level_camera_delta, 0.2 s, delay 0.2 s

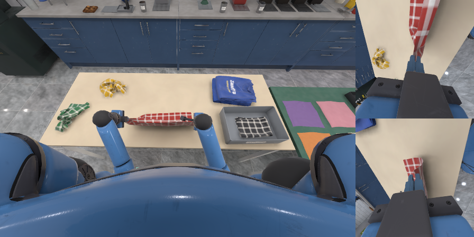R 115 669 334, 1 89 46, -2 46 -89, 6. L -324 655 343, 0 89 46, -2 46 -89, 3. Base. Head 0 62. Camera 867, 0 88 47, 100 0 0

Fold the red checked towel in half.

R498563428472500501494 L499566428472500500502 B500500500
